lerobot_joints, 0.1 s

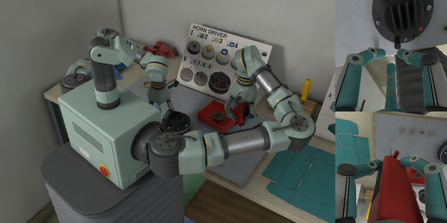R joints 91 39 -72 112 -132 134 130, 449 -176 1053, 0 2 -100, 26 96 2, 39, tips 0 -26 144, 27 11 145, -24 12 145. L joints 86 41 -92 133 -130 110 -8, 354 158 925, -1 3 -100, 42 -91 -3, 26, tips 0 21 146, 18 -10 146, -19 -11 146. Torso joints 369. Base. Camera -456 -784 1986, 51 57 -64, 71 -70 -5
{"right_j1.pos": 91.1, "right_j2.pos": 39.4, "right_j3.pos": -72.2, "right_j4.pos": 111.9, "right_j5.pos": -131.5, "right_j6.pos": 133.6, "right_j7.pos": 129.6, "right_grip.pos": 27, "right_thumb_x.pos": 0.0, "right_thumb_y.pos": -26.0, "right_thumb_z.pos": 143.9, "right_index_x.pos": 27.0, "right_index_y.pos": 11.5, "right_index_z.pos": 145.4, "right_middle_x.pos": -24.3, "right_middle_y.pos": 12.2, "right_middle_z.pos": 144.9, "left_j1.pos": 86.0, "left_j2.pos": 40.7, "left_j3.pos": -91.9, "left_j4.pos": 133.5, "left_j5.pos": -130.2, "left_j6.pos": 109.9, "left_j7.pos": -7.9, "left_grip.pos": 18, "left_thumb_x.pos": 0.0, "left_thumb_y.pos": 21.3, "left_thumb_z.pos": 146.2, "left_index_x.pos": 17.9, "left_index_y.pos": -10.2, "left_index_z.pos": 146.1, "left_middle_x.pos": -18.7, "left_middle_y.pos": -10.7, "left_middle_z.pos": 146.4, "t1.pos": 368.7, "forward.pos": 0.0, "left.pos": 0.0, "turn_left.pos": 0.0}

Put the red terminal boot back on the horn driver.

{"right_j1.pos": 91.2, "right_j2.pos": 39.4, "right_j3.pos": -72.2, "right_j4.pos": 111.9, "right_j5.pos": -131.5, "right_j6.pos": 133.7, "right_j7.pos": 129.6, "right_grip.pos": 17, "right_thumb_x.pos": 0.0, "right_thumb_y.pos": -3.4, "right_thumb_z.pos": 133.0, "right_index_x.pos": -7.8, "right_index_y.pos": -4.8, "right_index_z.pos": 124.4, "right_middle_x.pos": 10.2, "right_middle_y.pos": -2.6, "right_middle_z.pos": 123.4, "left_j1.pos": 83.2, "left_j2.pos": 45.1, "left_j3.pos": -90.8, "left_j4.pos": 137.8, "left_j5.pos": -133.0, "left_j6.pos": 110.8, "left_j7.pos": 2.3, "left_grip.pos": 18, "left_thumb_x.pos": 0.0, "left_thumb_y.pos": 20.9, "left_thumb_z.pos": 146.0, "left_index_x.pos": 18.2, "left_index_y.pos": -10.2, "left_index_z.pos": 146.2, "left_middle_x.pos": -19.2, "left_middle_y.pos": -11.1, "left_middle_z.pos": 146.2, "t1.pos": 368.7, "forward.pos": 0.0, "left.pos": 0.0, "turn_left.pos": 0.0}
